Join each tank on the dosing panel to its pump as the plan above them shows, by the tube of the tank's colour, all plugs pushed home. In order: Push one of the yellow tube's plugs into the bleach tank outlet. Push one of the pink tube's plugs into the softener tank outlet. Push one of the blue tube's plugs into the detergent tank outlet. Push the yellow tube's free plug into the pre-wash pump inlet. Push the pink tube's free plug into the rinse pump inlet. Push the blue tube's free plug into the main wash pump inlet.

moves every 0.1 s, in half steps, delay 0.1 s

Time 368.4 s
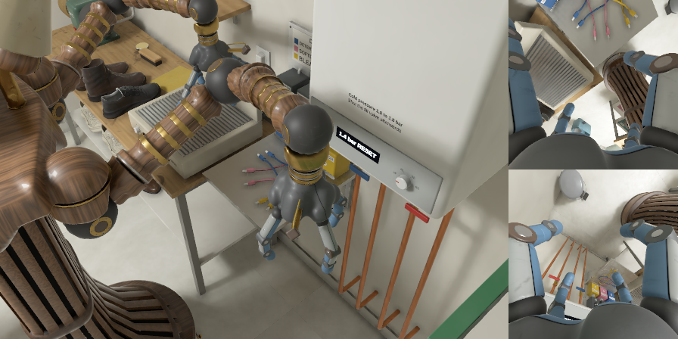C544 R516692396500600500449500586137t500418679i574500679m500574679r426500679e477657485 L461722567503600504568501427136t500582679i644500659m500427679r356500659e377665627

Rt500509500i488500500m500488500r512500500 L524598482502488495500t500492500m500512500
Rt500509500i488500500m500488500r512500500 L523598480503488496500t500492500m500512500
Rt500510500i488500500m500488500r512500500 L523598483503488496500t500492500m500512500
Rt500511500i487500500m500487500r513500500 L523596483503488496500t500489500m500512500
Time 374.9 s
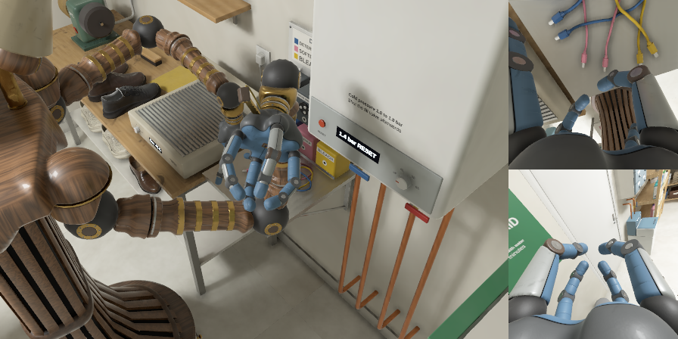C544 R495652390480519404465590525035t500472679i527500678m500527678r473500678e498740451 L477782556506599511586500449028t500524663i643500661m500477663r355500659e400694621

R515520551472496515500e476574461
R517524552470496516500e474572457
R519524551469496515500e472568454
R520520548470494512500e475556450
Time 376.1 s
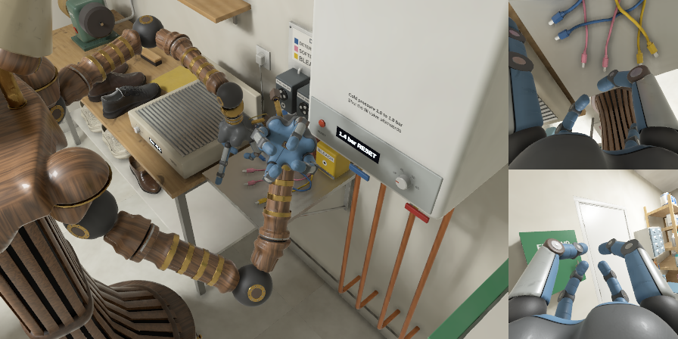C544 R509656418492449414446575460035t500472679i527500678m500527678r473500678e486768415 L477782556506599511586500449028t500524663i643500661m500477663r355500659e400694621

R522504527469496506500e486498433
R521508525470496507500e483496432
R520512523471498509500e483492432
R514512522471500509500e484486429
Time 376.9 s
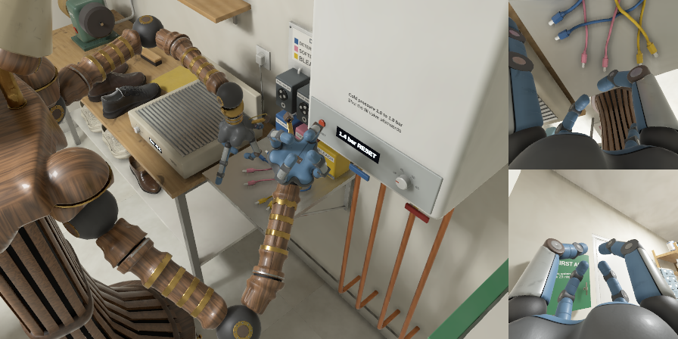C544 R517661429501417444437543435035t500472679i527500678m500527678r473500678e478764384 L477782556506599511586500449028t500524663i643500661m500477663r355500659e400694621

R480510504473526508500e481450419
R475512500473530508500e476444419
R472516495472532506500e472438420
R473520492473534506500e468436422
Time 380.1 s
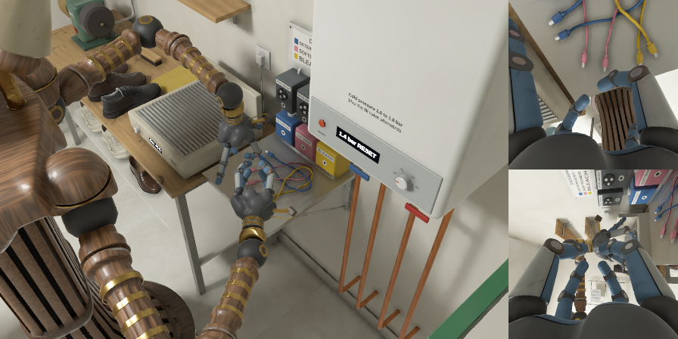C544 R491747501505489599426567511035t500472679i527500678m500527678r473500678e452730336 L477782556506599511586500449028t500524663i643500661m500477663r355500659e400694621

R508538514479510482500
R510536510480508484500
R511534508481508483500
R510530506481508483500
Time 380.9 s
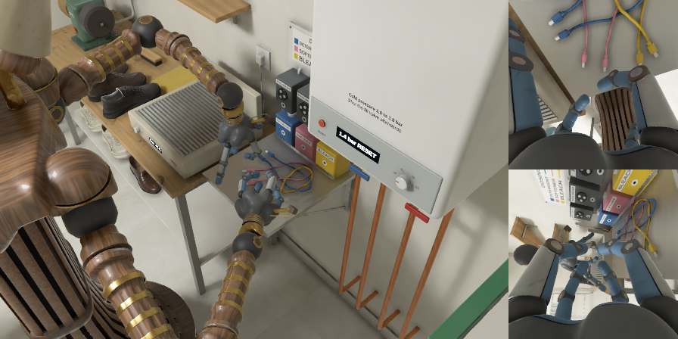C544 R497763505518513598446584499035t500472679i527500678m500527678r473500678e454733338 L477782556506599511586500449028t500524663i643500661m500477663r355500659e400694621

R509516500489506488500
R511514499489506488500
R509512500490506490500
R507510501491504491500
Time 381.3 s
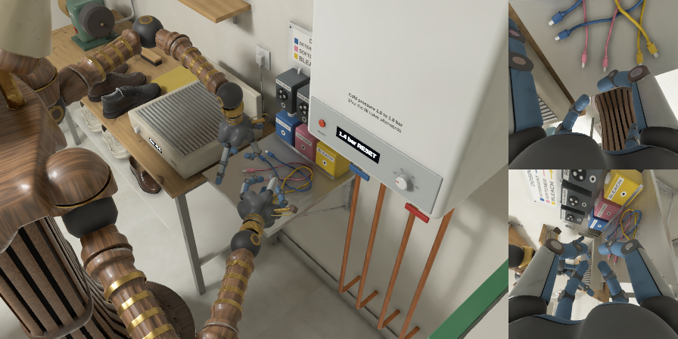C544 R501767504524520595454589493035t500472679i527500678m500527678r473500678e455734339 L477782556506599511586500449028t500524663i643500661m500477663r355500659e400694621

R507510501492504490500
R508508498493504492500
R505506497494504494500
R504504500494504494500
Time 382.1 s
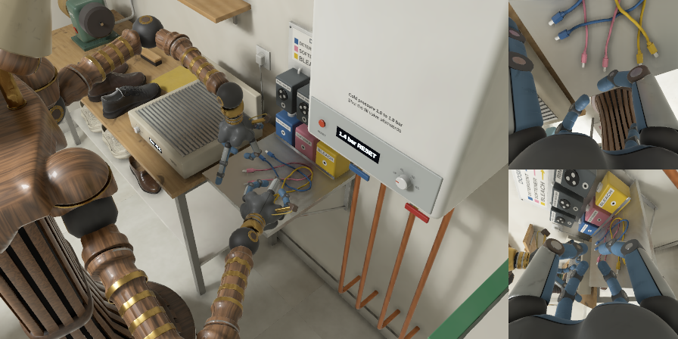C544 R504771504530525592461591488035t500472679i527500678m500527678r473500678e456735340 L477782556506599511586500449028t500524663i643500661m500477663r355500659e400694621

hold
hold
B499494499
B498482497
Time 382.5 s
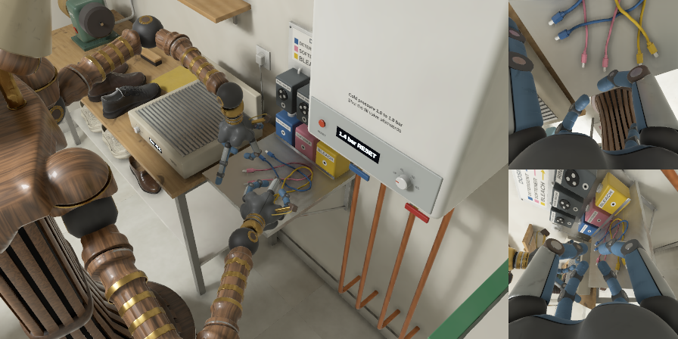C544 R504771504531525592462592488035t500472679i527500678m500527678r473500678e455736340 L477782556506599511586500449028t500524663i643500661m500477663r355500659e400694621

R500498496 B497468495
B495458493
B494451491
R500500496500500500500 B494449491
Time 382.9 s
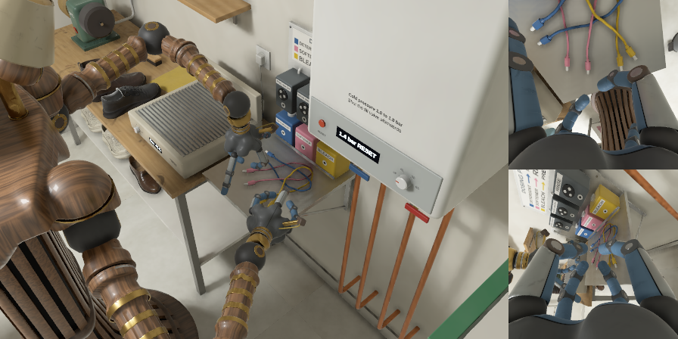C544 R511771487532525591462592488035t500472679i527500678m500527678r473500678e458735327 L485782540506599510585500447028t500524663i643500661m500476663r355500659e407694609

R496498500 B495451492
B495458493
B496468494
B498480496
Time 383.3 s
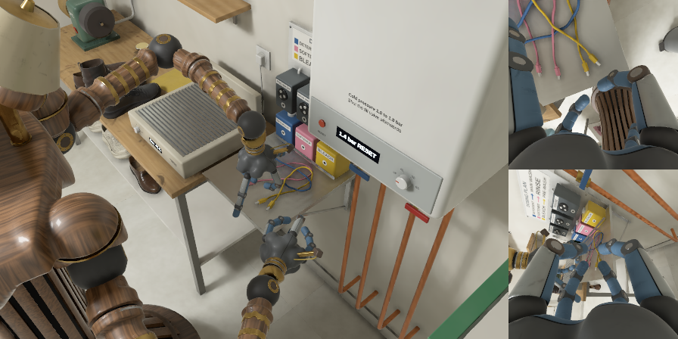C544 R520771464534525590461592489035t500472679i527500678m500527678r473500678e463735305 L495782517506599511584501445028t500524663i643500661m500476663r355500659e419694588

hold
R497498506
hold
hold
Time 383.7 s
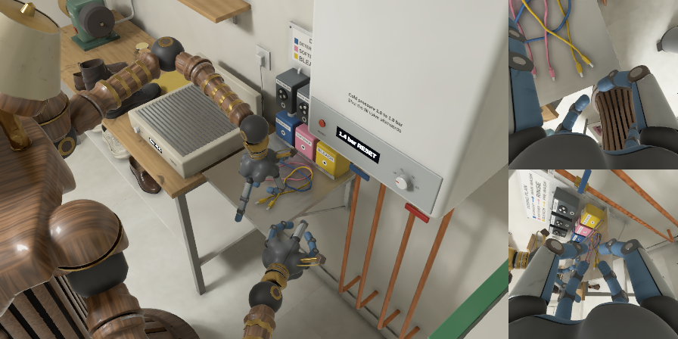C544 R521771461535525590462592489035t500472679i527500678m500527678r473500678e465736300 L496782515506599511583501445028t500524663i643500661m500476663r355500659e422694583

hold
hold
hold
hold
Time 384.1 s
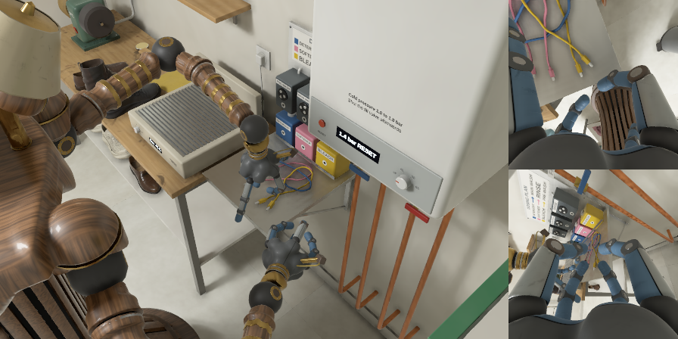C544 R521771460535525590462592489035t500472679i527500678m500527678r473500678e464735299 L496782514506599511583500445028t500524663i643500661m500476663r355500659e422694583

hold
hold
L500514504498492501500t500504500m500496500
L503530510498482501500t500506500m500494500
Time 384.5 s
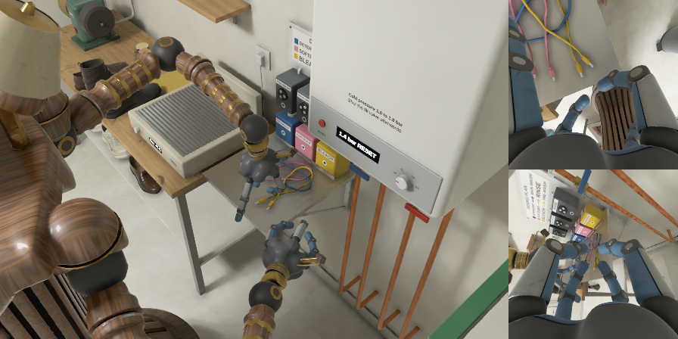C544 R521771461535525590462592489035t500472679i527500678m500527678r473500678e465735299 L496782515506599510584500445028t500524663i643500661m500476663r355500659e422694583

L506544515496474500500
L507554517494470501500
L508560518494468501500
L508558518496468500500
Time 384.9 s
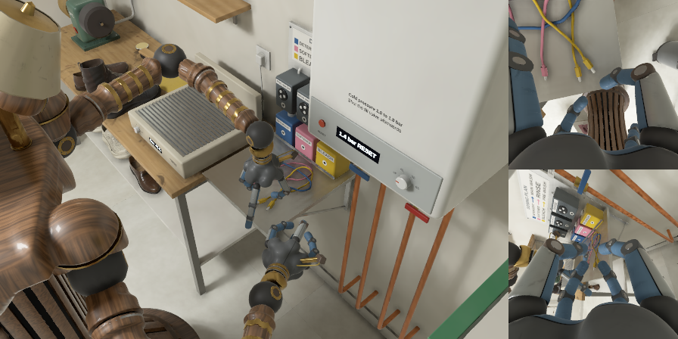C544 R521771461535525590462592489035t500472679i527500678m500527678r473500678e464735299 L498793518503600508593500464039t500529663i643500661m500471663r355500659e422701584

L508556518496468500500
L507554517494470501500
L505552513496478500500
L501546511497486499500
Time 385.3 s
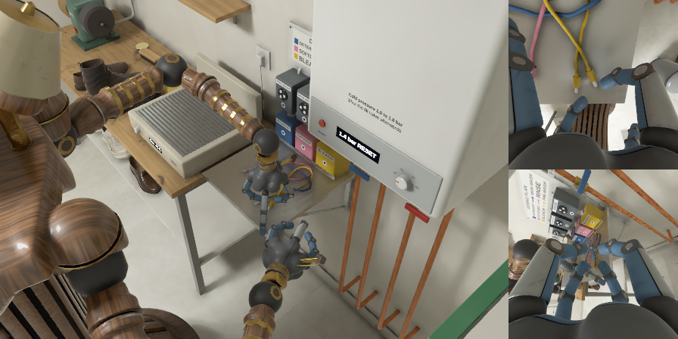C544 R521771461535525590462592489035t500472679i527500678m500527678r473500678e464735299 L500806521500600504599501486039t500529663i643500661m500471663r355500659e422710584

L500538504
L499532503t500497500i503500497m500502500
L497518499t500495500m500505500
Lt500495500
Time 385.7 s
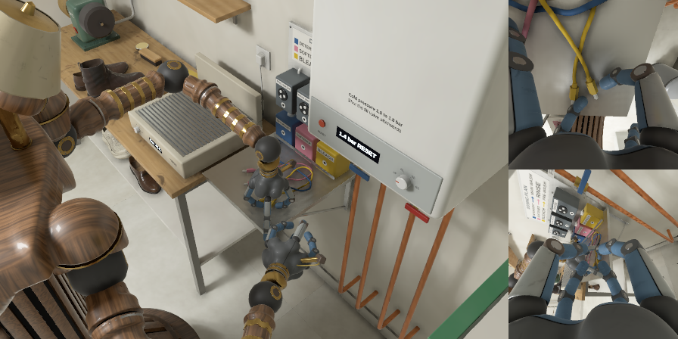C544 R521771461535525590462592489035t500472679i527500678m500527678r473500678e464735299 L501814522500600503600501490037t500528663i642500661m500471663r355500659e422715583

L496498502t500496500i504500496m500505500
Lt500496500m500505500
Lt500496500m500505500
Lt500496500m500505500
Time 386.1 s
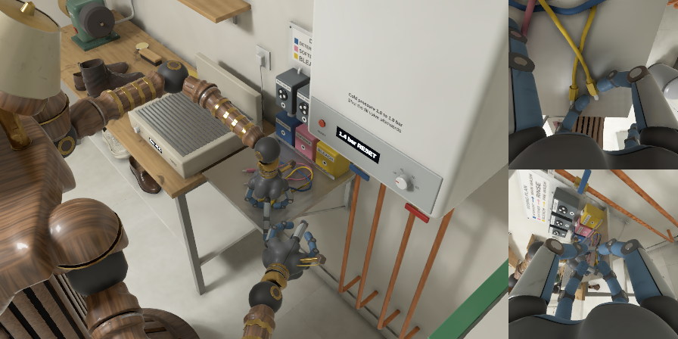C544 R521771461535525590462592489035t500472679i527500678m500527678r473500678e464735299 L501814522500600503600500490025t500522663i641500662m500477663r355500659e422716583

Lt500496500m500505500
Lt500495500m500505500
Lt500495500m500505500
Lt500500501m500501499
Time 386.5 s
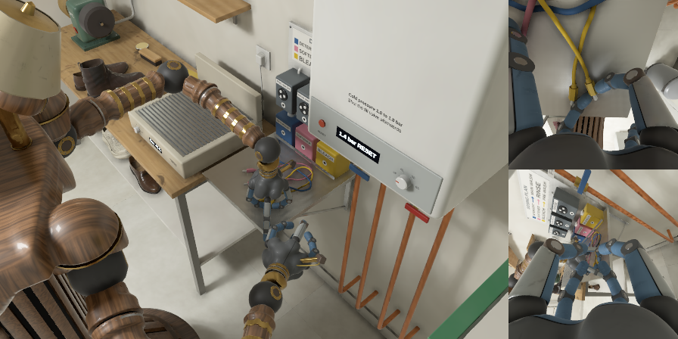C544 R521771461535525590462592489035t500472679i527500678m500527678r473500678e464735299 L501814522500600503600500490015t500517663i641500662m500483663r355500659e422716583

L497498499500498500500t500498497i504500497m500506495r501500500
Lt500496497i502500498m500507495r501500501
Lm500506497r501500501
Lt500496498i499500500r499500499
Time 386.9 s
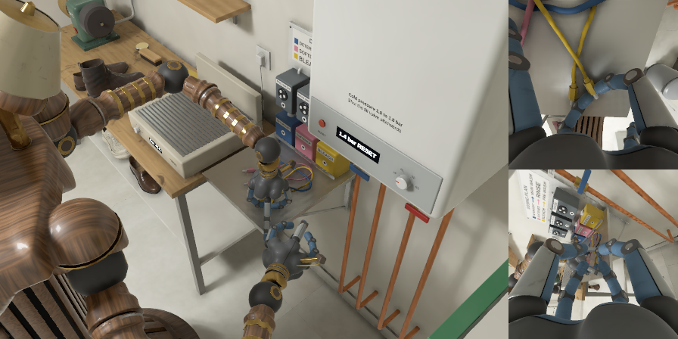C544 R521771461535525590462592489035t500472679i527500678m500527678r473500678e464735299 L501814522500600503600500491011t500516662i643500660m500486661r358500662e422716583

Lt500496497i496500503m500505498r501500500
Lt500495497i495500504m500506497r501500501
Lt500495496r504500503
Lt500494496i497500503m500508495r505500504
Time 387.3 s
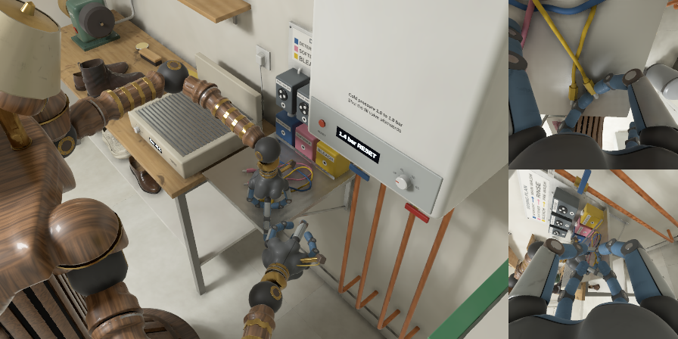C544 R521771461535525590462592489035t500472679i527500678m500527678r473500678e464735299 L501814522500600503600500491010t500516663i639500663m500486662r358500661e422716583

Li497500502m500509494r503500502
Lr503500502
Lt500493495m500510493
L498500501i498500501r503500502
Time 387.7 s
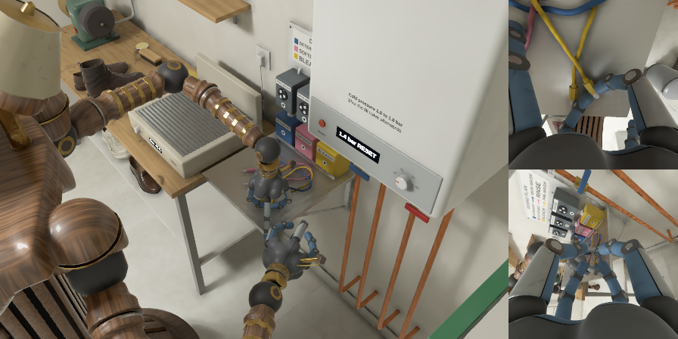C544 R521771461535525590462592489035t500472679i527500678m500527678r473500678e464735299 L501814522500600503600500491010t500516663i636500666m499487661r363500665e422716583

Lt500492494m501511492
L498496501
L499476503t500491493i498500502m501512491r502500501
L500452504
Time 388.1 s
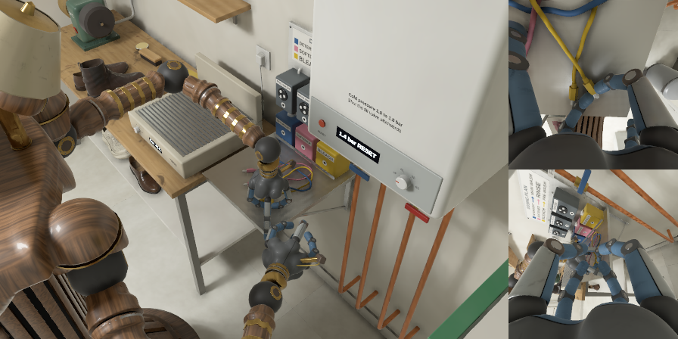C544 R521771461535525590462592489035t500472679i527500678m500527678r473500678e464735299 L501813522500600503600500491009t500516663i634500666m499487661r366500667e422715583

L500430504t500490492i498500502m501514490r502500501
L501420506499500498500
L504414507499500489500t500489492i496500502m501515489r504500503
L502416508499500478500t500488491i496500502m501515488r505500504e460466531
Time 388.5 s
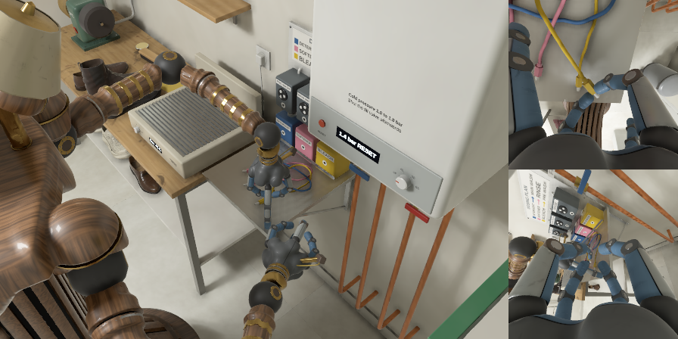C544 R521771461535525590462592489035t500472679i527500678m500527678r473500678e464735299 L502798523502600503600498491009t500515663i632500668m499487661r368500668e421708585

L499416510498500462500i494500504r507500504
L499416510495500453500t500487490i492500505m501517487r508500505
L499412510495500450500m501518486r506500503
L500404509494500448500t500487489i497500501
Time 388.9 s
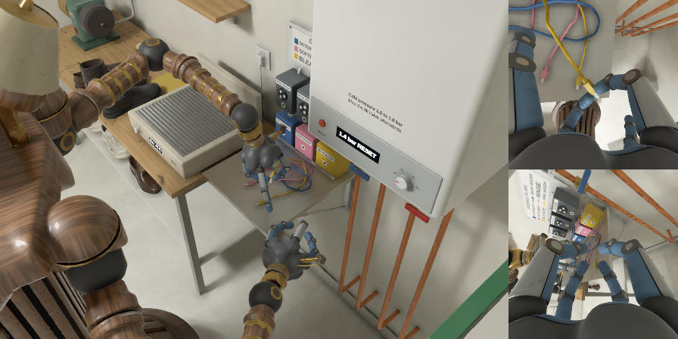C544 R521771461535525590462592489035t500472679i527500678m500527678r473500678e464735300 L503779525531595501595469492009t500515663i625500673m499487661r376500673e408700594

L503402510494500448500t500486489m501519485r501500500
L504402511494500448500t500486488m502519484r498500499
L505402513496500447500i502500499m502520484r497500498
L506402515493500447500t500485488i502500499m503521483r497500498
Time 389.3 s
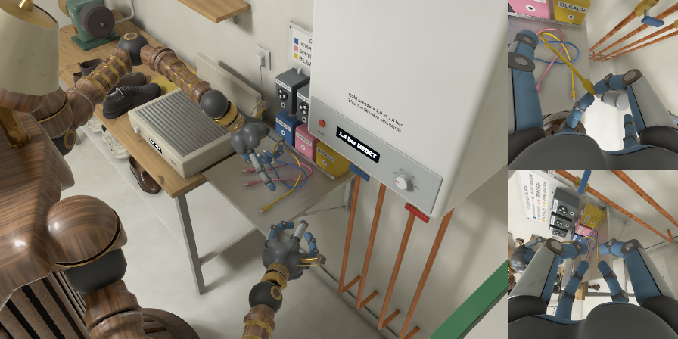C544 R521771461535525590462592489035t500472679i527500678m500527678r473500678e464735300 L506757527565576498576435493008t500515663i623500673m498487661r377500674e390700603

L506402515491498450500t500485487i502500499m503521482r498500499
L508402514487494459500m504522481e452552513
L509400513471488477500e477526504
L512398514458482491500t500484486m504523479r501500501e494506501
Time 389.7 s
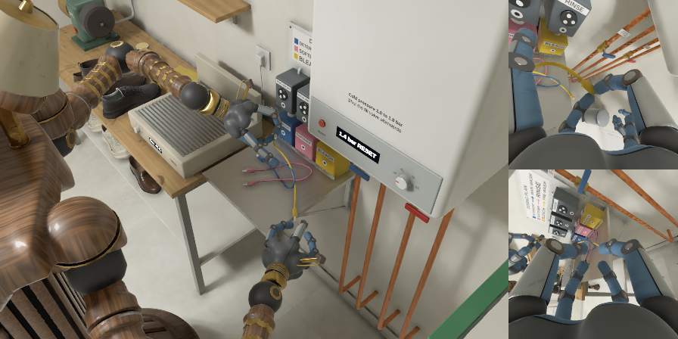C544 R521771461535525590462592489035t500472679i527500678m500527678r473500678e464735299 L508735530585552495552415503008t500514663i625500673m497487661r375500672e376709607

L512396514453480498500i499500500m504524479e504496500
L511400512451480502500t500483485i499500501m505525478r502500501e514492497
L512398514451482502500
L510398515453482501500t500482484i499500501m505526476r502500501
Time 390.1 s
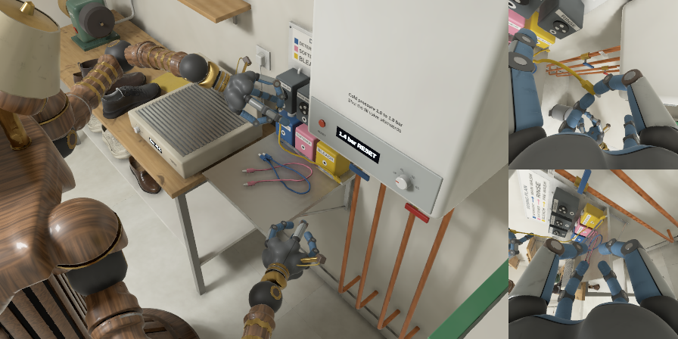C544 R521771461535525590462592489035t500472679i527500678m500527678r473500678e465735299 L511712532587549489549423540008t500514663i624500673m497487661r376500673e376708607

L509398516453480501500
Re504502503 L509398513453480501500t500481483i498500501m505527475r502500501e526482493
L510402510454480500500e527478492
Re505500504 L509408511454480500500i497500501m505528473r502500501e526484493
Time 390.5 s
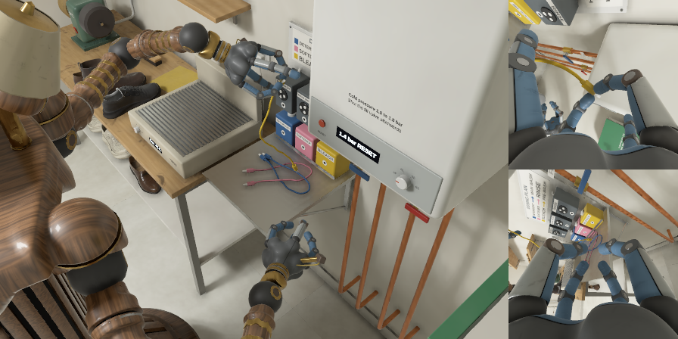C544 R521771461535525590462592489035t500472679i527500678m500527678r473500678e464736299 L514690535588546485541444572008t500514663i623500674m497487661r378500674e380705606

L505426509453482501500t500480482
L502450508453482501500i498500501m505529472r502500501
L500474504453480501500
L498492501454480500500t499479480i498500501m505530470r502500501
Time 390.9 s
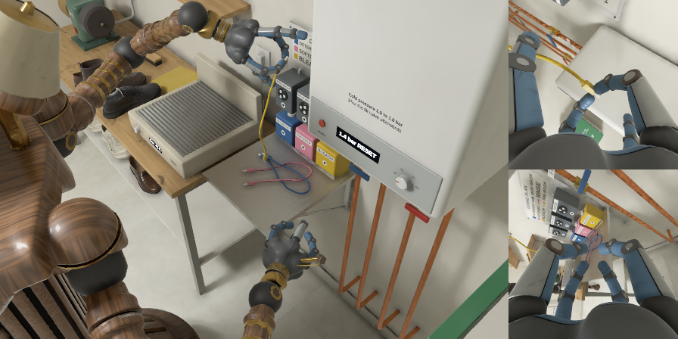C544 R521771461535525590462592489035t500472679i527500678m500527678r473500678e464735299 L516676537589541482530475592008t500514663i620500675m497487661r380500675e385704604

L497498499463484500500
L496500500475490500500t500477479i498500501m503532469r502500501
L496500500487494501500
Lt500477478i498500501m503533467r503500501
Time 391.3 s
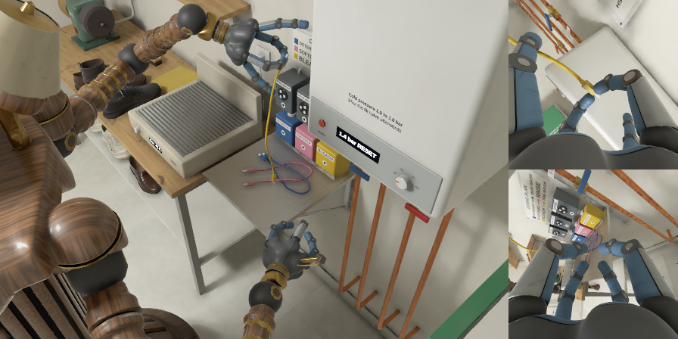C544 R521771461535525590462592489035t500472679i527500678m500527678r473500678e464735299 L516676537591538482520500598008t500514663i618500676m497487662r381500676e387710604

hold
L497498499
hold
hold
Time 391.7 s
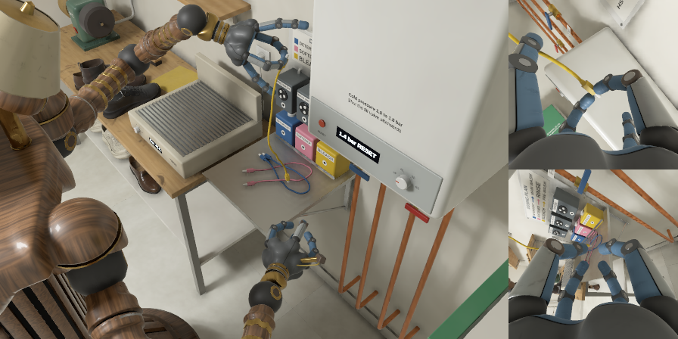C544 R521771461535525590462592489035t500472679i527500678m500527678r473500678e464735299 L516676537591538482519500598007t500514663i617500676m497487662r384500677e387711604

hold
hold
hold
hold
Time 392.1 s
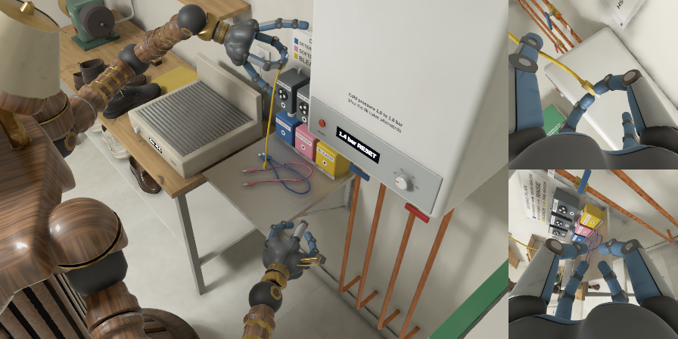C544 R521771461535525590462592489035t500472679i527500678m500527678r473500678e464735299 L516676537591538482519500598007t500514663i617500676m497487662r384500677e387711604

hold
hold
hold
hold
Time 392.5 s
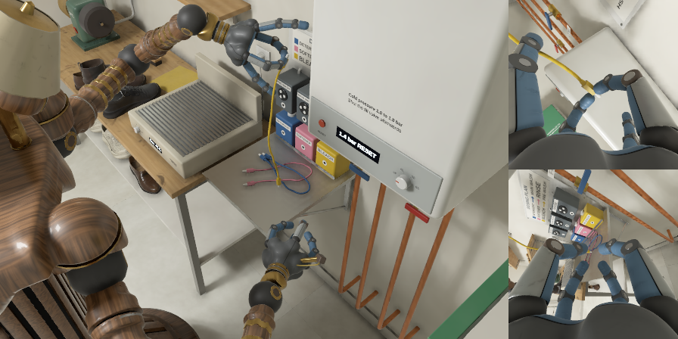C544 R521771461535525590462592489035t500472679i527500678m500527678r473500678e464735299 L516676537591538482519500598007t500514663i617500676m497487662r384500677e387711604

hold
hold
hold
hold
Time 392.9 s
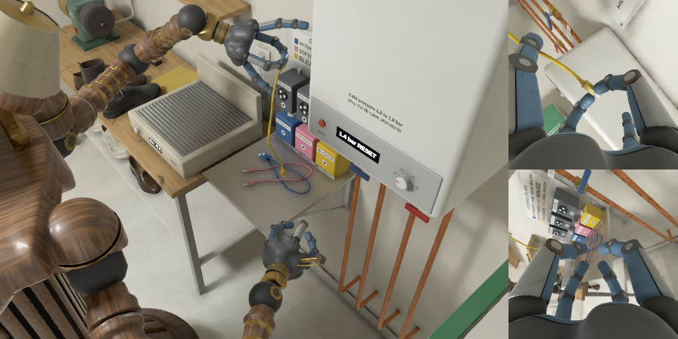C544 R521771461535525590462592489035t500472679i527500678m500527678r473500678e464735299 L516676537591538482519500598007t500514663i617500676m497487662r384500677e387711604

hold
hold
hold
hold
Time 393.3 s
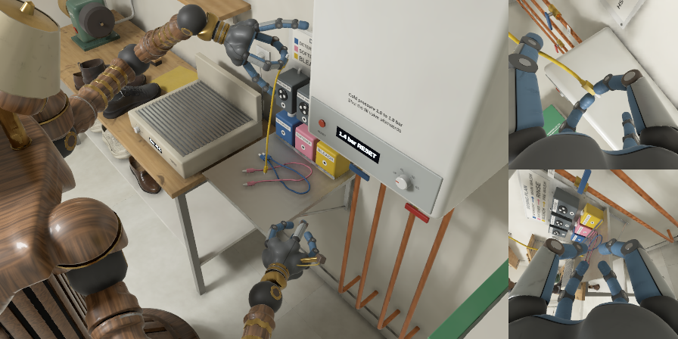C544 R521771461535525590462592489035t500472679i527500678m500527678r473500678e464735299 L516676537591538482519500598007t500514663i617500676m497487662r384500677e387711604

hold
hold
hold
hold
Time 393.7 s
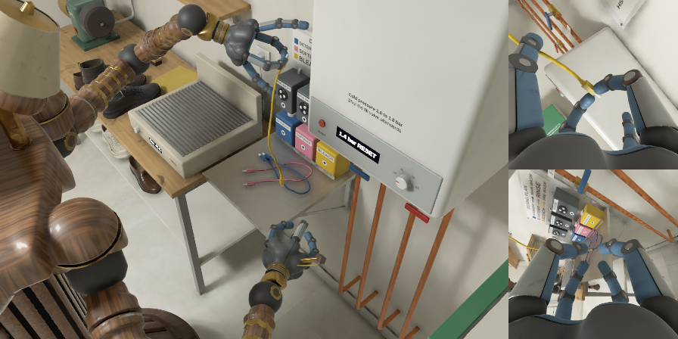C544 R521771461535525590462592489035t500472679i527500678m500527678r473500678e464735299 L516676537591538482519500598007t500514663i617500676m497487662r384500677e387711604

hold
hold
hold
hold
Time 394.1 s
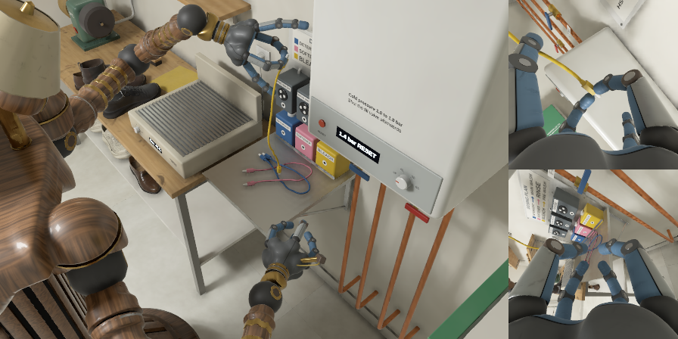C544 R521771461535525590462592489035t500472679i527500678m500527678r473500678e464735299 L516676537591538482519500598007t500514663i617500676m497487662r384500677e387711604

hold
hold
hold
hold
